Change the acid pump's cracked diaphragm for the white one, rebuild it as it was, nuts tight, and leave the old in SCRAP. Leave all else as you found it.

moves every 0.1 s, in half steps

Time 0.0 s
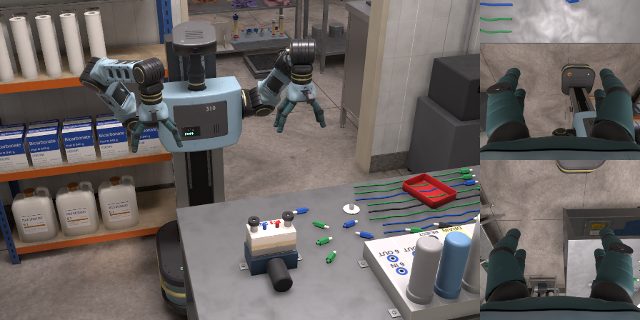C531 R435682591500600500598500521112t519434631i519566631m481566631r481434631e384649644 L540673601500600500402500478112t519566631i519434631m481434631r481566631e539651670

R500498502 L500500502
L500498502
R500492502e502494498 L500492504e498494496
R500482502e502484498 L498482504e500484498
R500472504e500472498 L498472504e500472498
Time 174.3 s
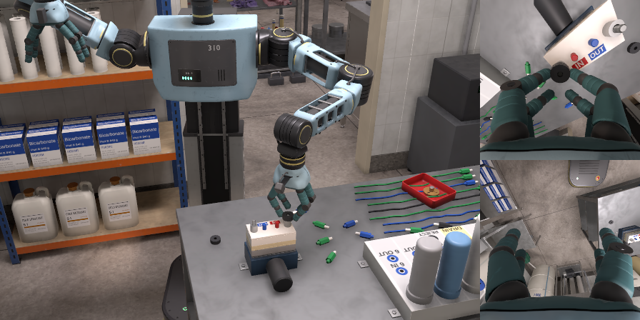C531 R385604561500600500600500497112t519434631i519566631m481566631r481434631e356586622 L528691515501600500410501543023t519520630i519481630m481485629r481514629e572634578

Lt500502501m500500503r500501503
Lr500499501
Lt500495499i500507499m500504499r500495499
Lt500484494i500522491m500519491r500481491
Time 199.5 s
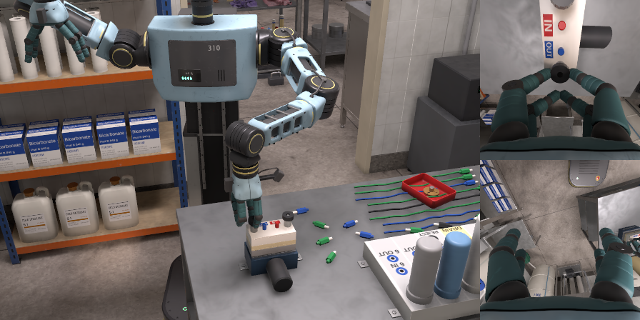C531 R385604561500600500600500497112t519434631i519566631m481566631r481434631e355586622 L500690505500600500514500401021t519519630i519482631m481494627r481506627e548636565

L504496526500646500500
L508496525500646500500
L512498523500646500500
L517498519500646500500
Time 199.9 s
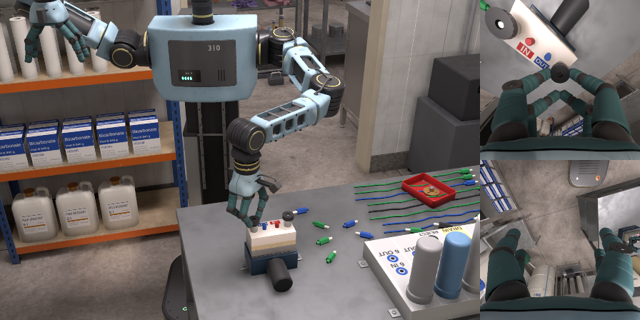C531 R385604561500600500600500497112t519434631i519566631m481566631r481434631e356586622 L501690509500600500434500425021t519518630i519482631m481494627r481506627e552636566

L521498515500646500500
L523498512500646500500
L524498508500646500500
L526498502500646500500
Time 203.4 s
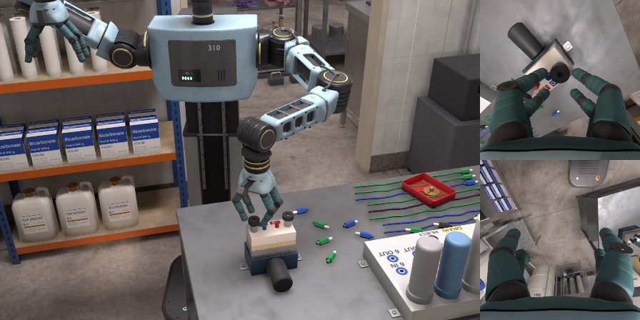C531 R385604561500600500600500497112t519434631i519566631m481566631r481434631e356586622 L506690510500600500407500537035t519525631i519474631m481475631r481525631e557634568

L478498504500352500500
L478500498500350500500
L478500494500350500500
L481500489498350500500
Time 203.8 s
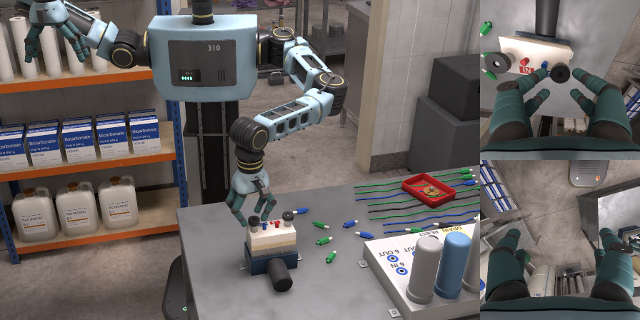C531 R385604561500600500600500497112t519434631i519566631m481566631r481434631e356586622 L503690510500600500412500452035t519525631i519474631m481475631r481525631e554635567

L483498485498352500500
L489498483498352500500
L495498480500350500500
L499500480500350500500
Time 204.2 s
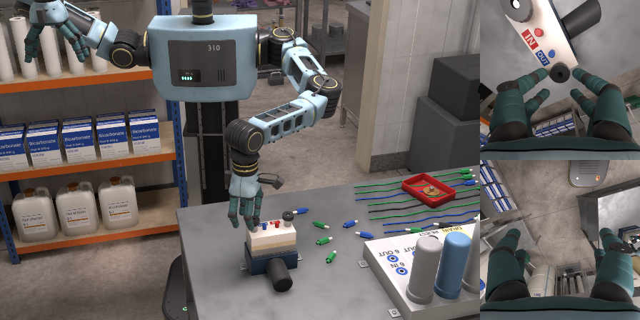C531 R385604561500600500600500497112t519434631i519566631m481566631r481434631e356586622 L500690507501600500481500402035t519525631i519474631m481475631r481525631e549636566

L504500478498350500500
L509500481498352500500
L513498483498352500500
L519498485498352502500
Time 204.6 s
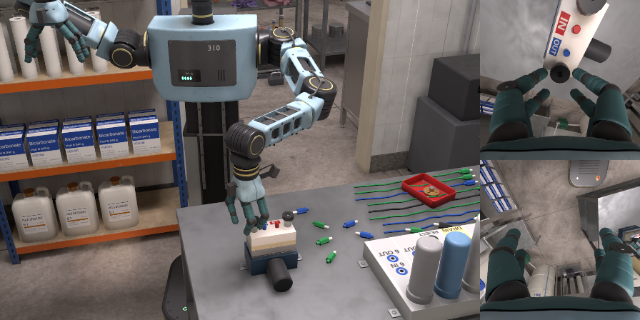C531 R385604561500600500600500497112t519434631i519566631m481566631r481434631e356586622 L501690503500600500564500423035t519525631i519474631m481475631r481525631e546637565

L523498490500350500500
L524500494500350500500
L524498500500356500500t500495500i500506500m500505500r500493500
L520500503498386500500t500497500i500502500m500502500r500497499
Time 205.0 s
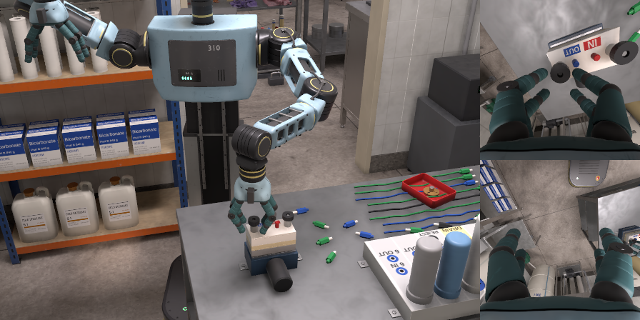C531 R385604561500600500600500497112t519434631i519566631m481566631r481434631e356586622 L505690501500600500600500500033t519524631i519475631m481476631r481524631e547638565

L514498505498424500500t500494499i500510498m500509498r500490497
L508500505500460500500t500496500i500505500m500504500r500495500
Lm500504500
L502498502500494500500t500502500i500499500m500503501r500498501
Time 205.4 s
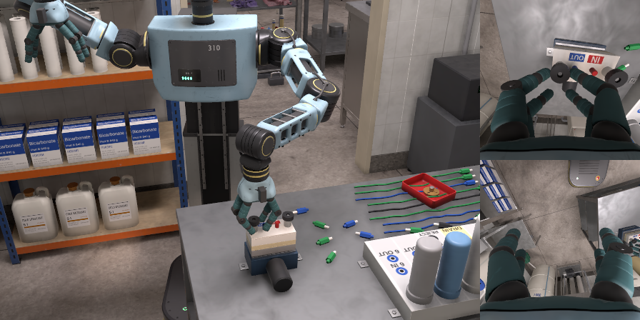C531 R385604561500600500600500497112t519434631i519566631m481566631r481434631e356586622 L506690502501600500594499533025t519521631i519479631m481482630r481517631e548639566

Lt500502500m500503501r500497501
Lt500498500i500503499m500501500r500498500
Lt500491498i500513496m500509496r500490496
L498500502500526500500t500486496i500521493m500516493r500483492
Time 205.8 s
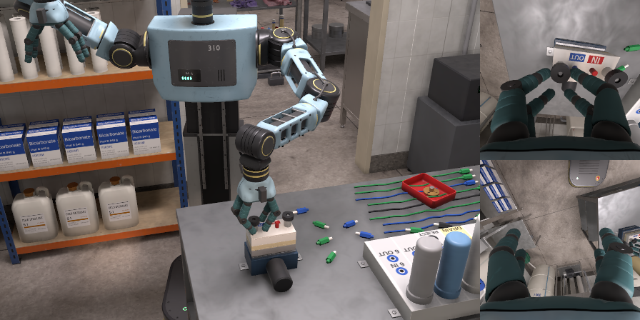C531 R385604561500600500600500497112t519434631i519566631m481566631r481434631e356586622 L506690501501600500594499534024t519521631i519480631m481485630r481514631e548639566

L490500501500572500500t500484494i500523490m500519491r500481490
L484498503500614500500r500487493
L480498505500636500500i500524491r500489495
L479498509500642500500t500485495m500511495
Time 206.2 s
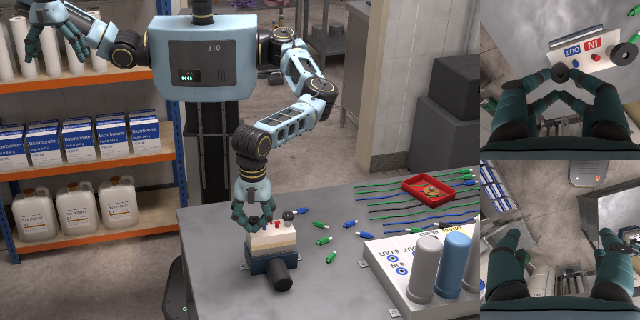C531 R385604561500600500600500497112t519434631i519566631m481566631r481434631e356586622 L504690501501600500598499481021t519519630i519481630m481494627r481505627e547638565

L481498515500644500500
L485498519500646500500
L489500521500646500500
L492500524500646500500
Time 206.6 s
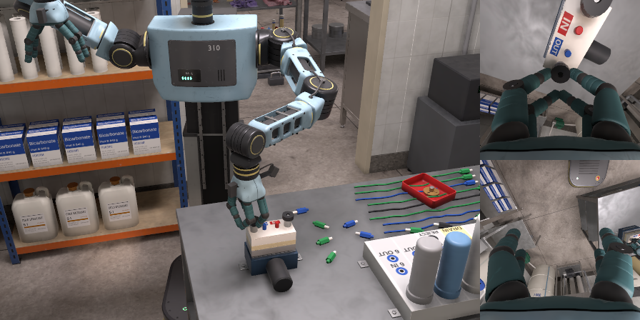C531 R385604561500600500600500497112t519434631i519566631m481566631r481434631e356586622 L501690504500600500550499413021t519519631i519482631m481493627r481505627e547637565

L496500526500646500500
L502500526500646500500
L506498524502646500500
L512498523502646500500
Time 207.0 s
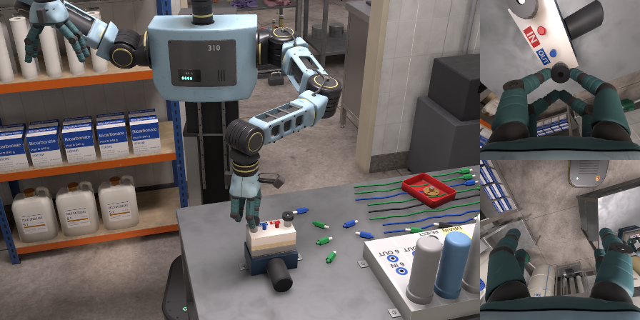C531 R385604561500600500600500497112t519434631i519566631m481566631r481434631e356586622 L500690508500600500467500406021t519519631i519482631m481493627r481505627e550636566

L517500519500646500500
L519500517500646500500
L521500513500646500500
L524500508500646500500
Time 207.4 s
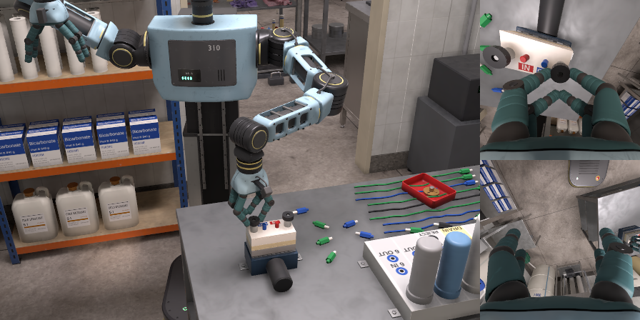C531 R385604561500600500600500497112t519434631i519566631m481566631r481434631e356586622 L503690510500600500407500463021t519519631i519482631m481493627r481505627e555635567

L524500504500646500500
L524500498500646500500i500524489
L523500494500646500500
L521500489500646500500
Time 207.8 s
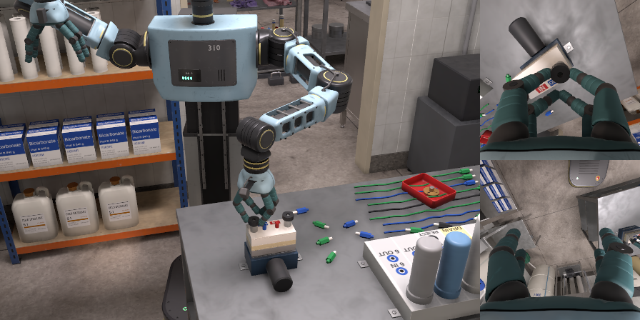C531 R385604561500600500600500497112t519434631i519566631m481566631r481434631e356586622 L507690510500600499412500547021t519519631i519482631m481493627r481505627e557634568

L517498485500646500500
L513498483500646500500
L507498480500648498500
L503498480500636498500
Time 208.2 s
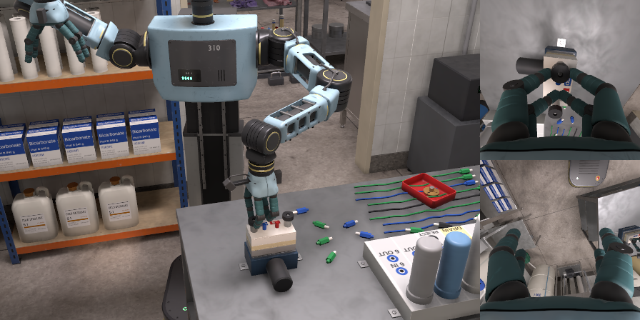C531 R385604561500600500600500497112t519434631i519566631m481566631r481434631e356586622 L509690507500600500478500598021t519519631i519482631m481493627r481505627e556633568

L501500484500616500500
L499500490500586500500t500492497i500512495m500506497r500494497
L498500494500554500500t500499500i500499500m500499500r500499500
Lt500502500i500498500m500498500r500502500
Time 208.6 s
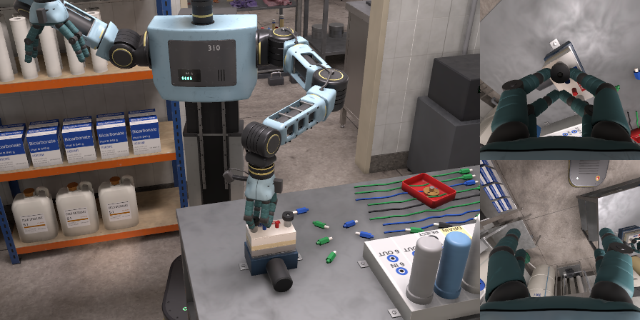C531 R385604561500600500600500497112t519434631i519566631m481566631r481434631e356586622 L509690504500600500534500594023t519520631i519480631m481493628r481505627e554632567

L500498502500510500500t500504500i500496500m500496500r500504500
Lt500507500i500494500m500489502r500513502
Lt500507500i500494500m500487503r500515503
L502498502t500502500i500497500m500488503r500514503
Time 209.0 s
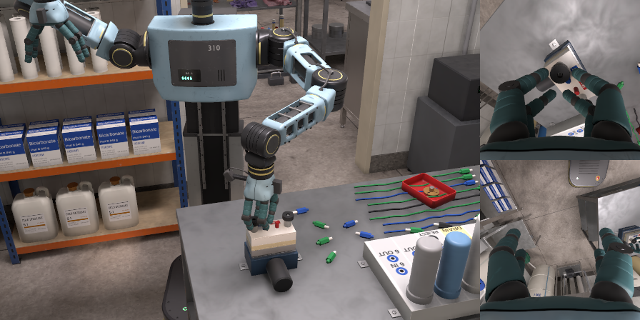C531 R385604561500600500600500497112t519434631i519566631m481566631r481434631e356586622 L509690504500600500538500593035t519526631i519475631m481484629r481515629e554632567

Lm500492502r500509502
L502500504500492500500i500501500m500495501r500506501
L503500510500452500500
L505500518500404500500m500498500
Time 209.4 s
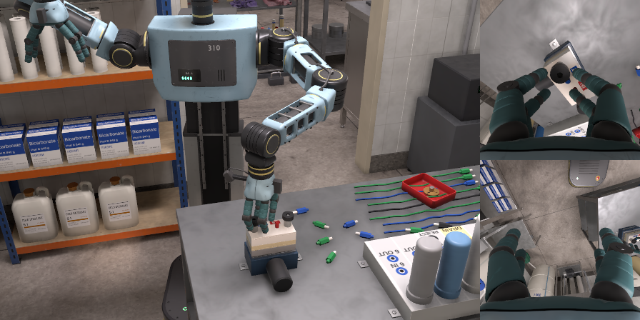C531 R385604561500600500600500497112t519434631i519566631m481566631r481434631e356586622 L509690505500600500530500595035t519526631i519474631m481476631r481524631e554632567

L502498522500370500500
L500498526500356500500
L494500524500352500500
L488500523498350500500
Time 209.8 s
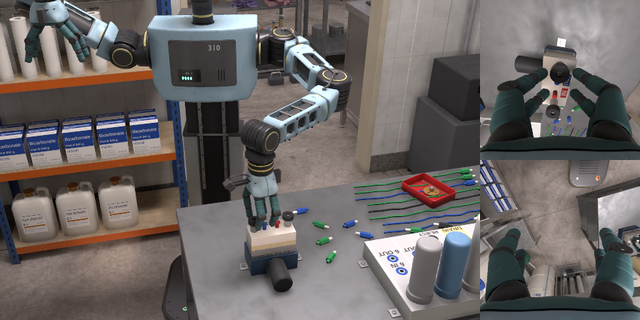C531 R385604561500600500600500497112t519434631i519566631m481566631r481434631e356586622 L509690508500600500453500588035t519526631i519475631m481475631r481525631e557633568

L485500519498350500500
L481498515500350500500
L479498511500352502500
L478500504500352502500
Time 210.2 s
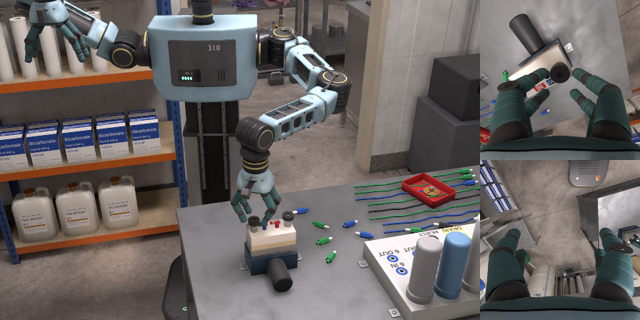C531 R385604561500600500600500497112t519434631i519566631m481566631r481434631e356586622 L506690511500600500402500520035t519526631i519475631m481475631r481525631e556634568

L478500500500352500500
L478500494500350500500
L481498491500350500500
L483498487498350500500
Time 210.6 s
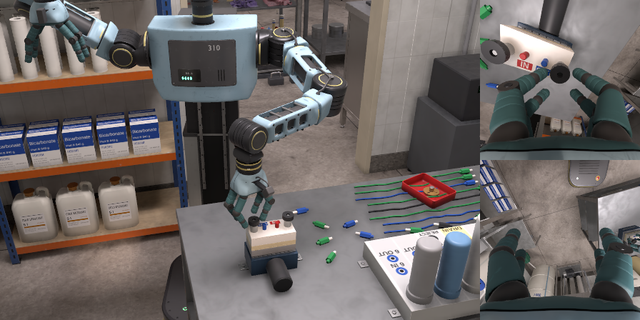C531 R385604561500600500600500497112t519434631i519566631m481566631r481434631e356586622 L502690510500600500422500437035t519526631i519475631m481475631r481525631e553636567

L489498483498350500500
L493500481498352500500
L499500480500352500500
L502500478500352500500
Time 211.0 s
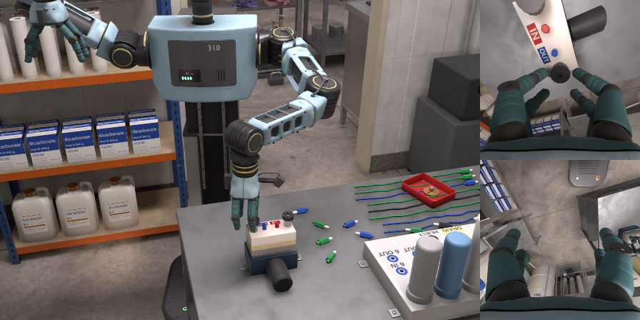C531 R385604561500600500600500497112t519434631i519566631m481566631r481434631e356586622 L500690506500600500498500400035t519526631i519475631m481475631r481525631e549637566

L508498478500350500500
L513498481498350500500
L519498485498350500500
L521498489498352500500
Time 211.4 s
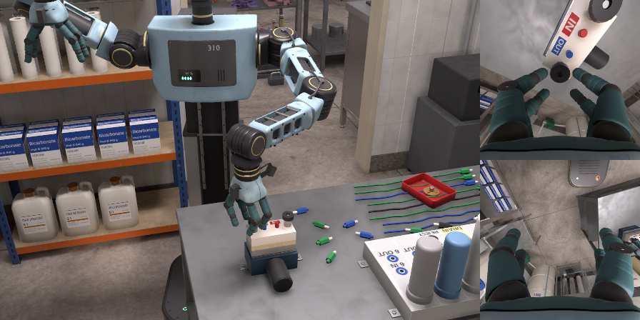C531 R385604561500600500600500497112t519434631i519566631m481566631r481434631e356586622 L502690502500600500576500436035t519526631i519475631m481475631r481525631e546637565

L524500494500352500500
L524500498500356502500t499495500i500507500m500506500r500494500
L520500501500386500500t499497500i500503499m500502500r500498500
L514498503498422500500t500494499i500510498m500510498r500490498
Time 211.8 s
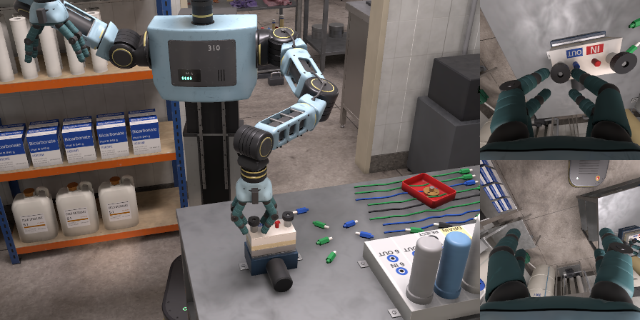C531 R385604561500600500600500497112t519434631i519566631m481566631r481434631e356586622 L505690501500600500599500512028t518523631i519478631m481478631r481522631e547638565

L508498505498460500500t500496500i500505500m500505500r500495500
L506498504500482500500t500496500i500501500
Lt500501500i500499500m500503501r500497501
L502500502t500498500i500505499m500502500r500498500
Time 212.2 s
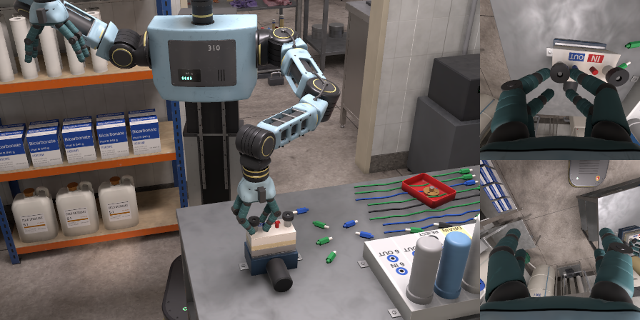C531 R385604561500600500600500497112t519434631i519566631m481566631r481434631e356586622 L506690502500600500595500530026t518520631i519479631m481483631r481517631e548639566

Lt500493497i500515495m500510496r500490496
Lt500487496i500522492m500518492r500483492
L498500502500528500500t500480491i500531484m500526485r500474485
L490498501500574500500t500475489i500537479m500526483r500474483
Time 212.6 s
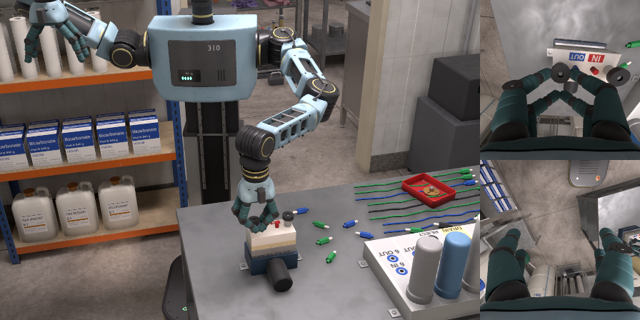C531 R385604561500600500600500497112t519434631i519566631m481566631r481434631e356586622 L506691501500600500596500527021t518519630i519482631m481494627r481506627e548639566

L484498503500616500500t500476488i500537478
L479498507500640500500t500475489i500538478m500523485r500476485
L479498511500648500500
L481498517500650500500
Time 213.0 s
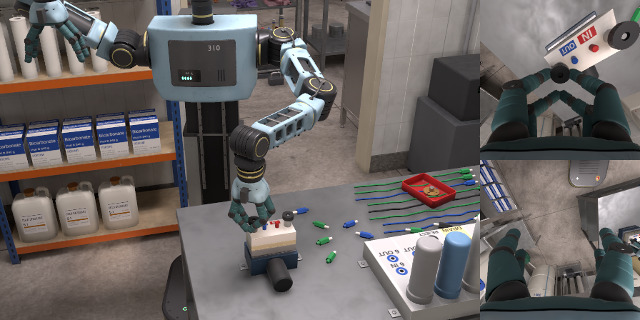C531 R385604561500600500600500497112t519434631i519566631m481566631r481434631e356586622 L503691502501600500589500455020t518518630i519482631m481495626r481505626e546637565

L485498519500650500500
L488498523500650500500
L494498526500650500500
L500498526500652500500
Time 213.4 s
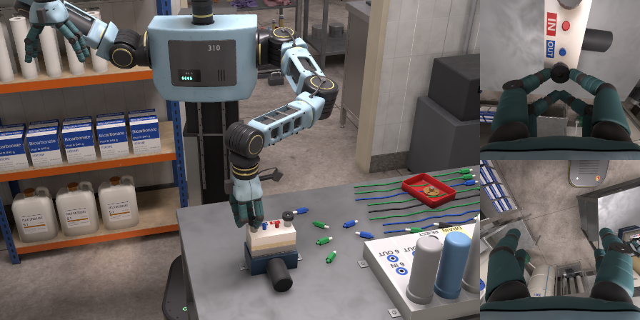C531 R385604561500600500600500497112t519434631i519566631m481566631r481434631e356586622 L500691505500600500521500402020t519518630i519482631m481495627r481505627e548637565

L504498526500652500500
L510498525500650500500
L514498523500650500500
L519498519500650500500
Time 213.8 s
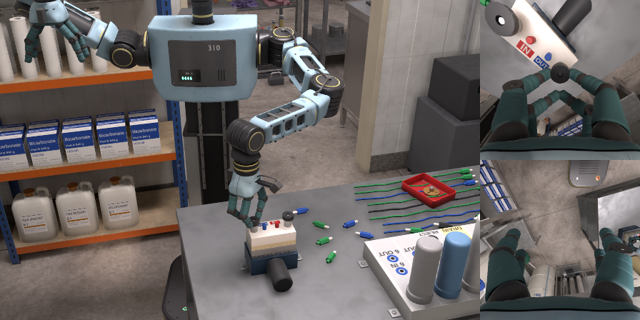C531 R385604561500600500600500497112t519434631i519566631m481566631r481434631e356586622 L501691509500600499438500422020t519518630i519482631m481495627r481505627e552636567

L521498515500652500500
L523498510500650500500
L526498506500650498500
L526498500500650498500
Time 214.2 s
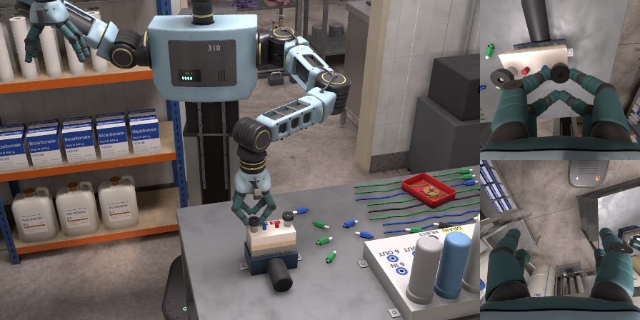C531 R385604561500600500600500497112t519434631i519566631m481566631r481434631e356586622 L505691511500600500400500499020t519518630i519482631m481495627r481505627e556635568

L524498494500652500500
L523498490502652500500
L519498485500652500500
L513498483500650500500
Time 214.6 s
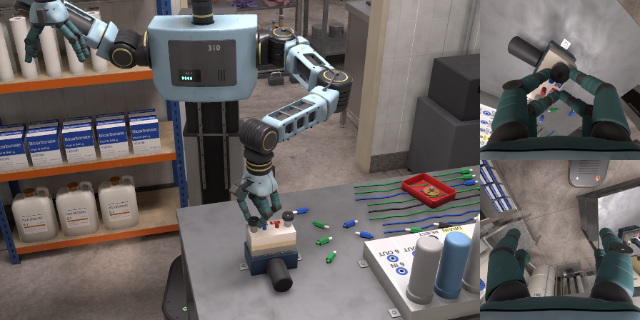C531 R385604561500600500600500497112t519434631i519566631m481566631r481434631e356586622 L508691509500600500436500577020t519518630i519482631m481495627r481505627e557633568

L509498481500642500500
L505498482500626500500
L501498486500606500500
L499498490500586500500
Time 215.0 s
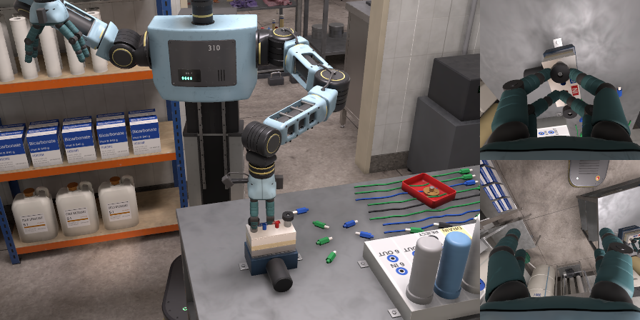C531 R385604561500600500600500497112t519434631i519566631m481566631r481434631e356586622 L509691506500600500507500600019t519518630i519482631m481495627r481505627e555633567

L499498492500566500500
L498498496500548500500
L500498498500532500500
hold
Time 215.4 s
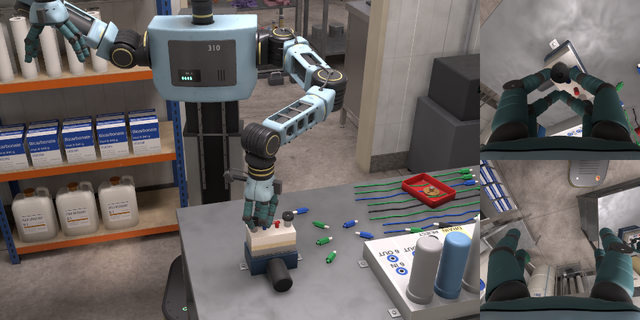C531 R385604561500600500600500497112t519434631i519566631m481566631r481434631e356586622 L509691504500600500539500592019t519518630i519483631m481495627r481505627e554632567

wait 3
Lt499482492i500530485m500519489r500482489
Lt500494498i500511496m500507497r500494497
Lt500501500i500499500m500499500r500501500
Lt500503500i500497500m500497500r500503500
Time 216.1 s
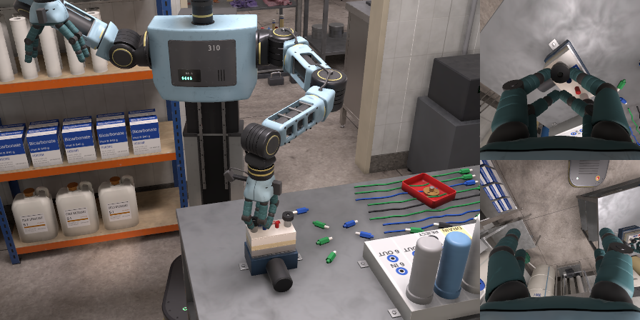C531 R385604561500600500600500497112t519434631i519566631m481566631r481434631e356586622 L509691504500600500541500591021t520519630i519481631m481494627r481506627e553632566

Lt500505500i500495500m500495500r500504500
Lt499508500i500493500m500487502r500514502
Lt499506501m500485503r500516503
Lt499502501i500497500m500487503r500514503
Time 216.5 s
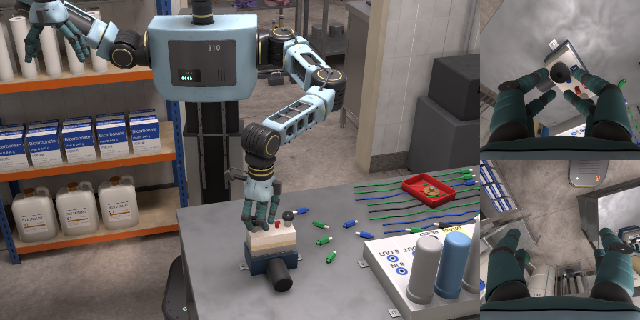C531 R385604561500600500600500497112t519434631i519566631m481566631r481434631e356586622 L509691504500600500541500591035t519526630i519475631m481483629r481516629e553632566

L502494502t500504501i500495500m500487502r500513502
L502476502t500515500i500484500m500479501r500521501
L500452504t500527500i500472500m500470501r500530501
L499422512498494500500t500535500i500464500m500463501r500538501
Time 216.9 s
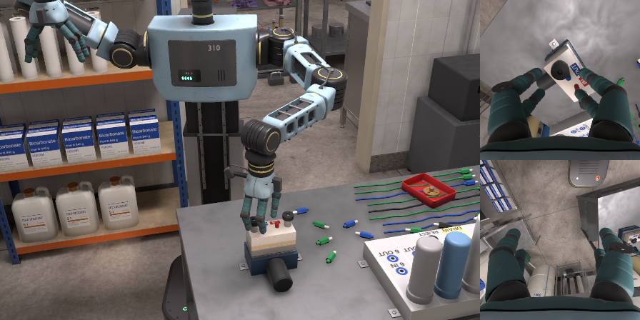C531 R385604561500600500600500497112t519434631i519566631m481566631r481434631e356586622 L509687504500600500541500591062t519540632i519462632m481462631r481537631e554631566

L498402526500482500500t500525500m500472500r500529500
L494398558500456500500t500514499
L488410589500430500500
L484426611500412500500
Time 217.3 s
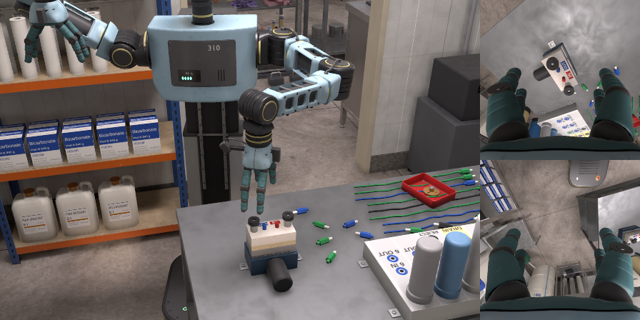C531 R385604561500600500600500497112t519434631i519566631m481566631r481434631e356586622 L508671512500600499521501598112t519565631i519435631m481435632r481566631e559625568

L482440619502406500500
L485456605502416502500
L486468583502432500500
L492482552502458500500
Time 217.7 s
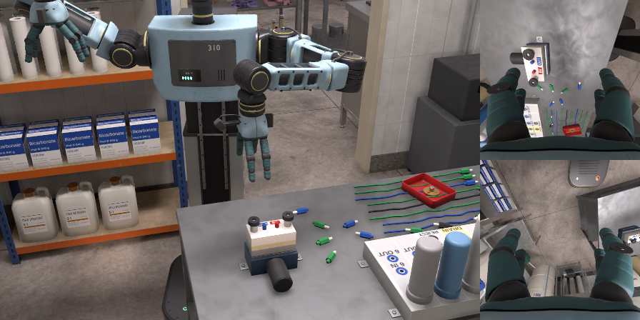C531 R385604562500600500600500497112t519434631i519566631m481566631r481434631e356586622 L504663529500600499473501596112t519566631i519434631m481435631r481566631e566623572

L496490526
hold
hold
hold
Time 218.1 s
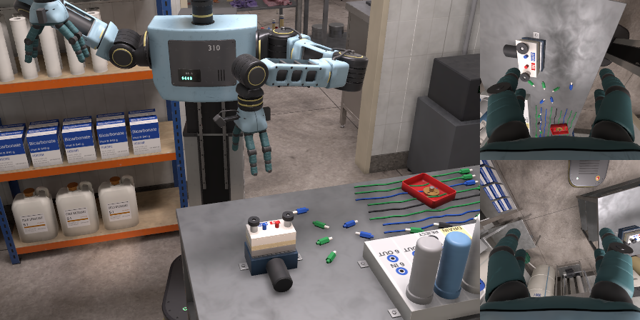C531 R385604561500600500600500497112t519434631i519566631m481566631r481434631e356586622 L504661532500600499464501593112t519566631i519434631m481435631r481566631e567622573

hold
hold
hold
hold
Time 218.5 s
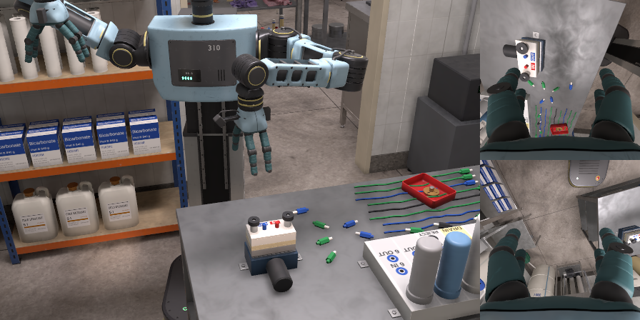C531 R385604561500600500600500497112t519434631i519566631m481566631r481434631e356586622 L504661532500600500464500593112t519566631i519434631m481435631r481566631e567622573

hold
hold
hold
hold
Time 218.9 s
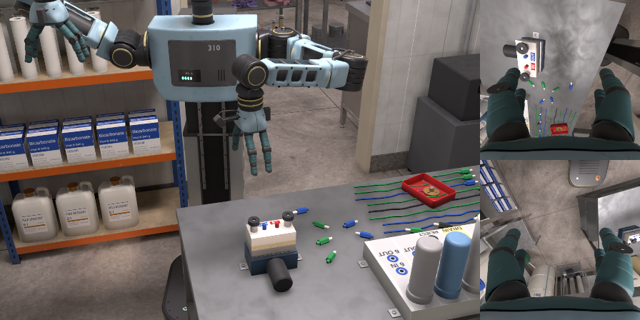C531 R385604561500600500600500497112t519434631i519566631m481566631r481434631e356586622 L504661532500600500464500593112t519566631i519434631m481435631r481566631e567622573

done
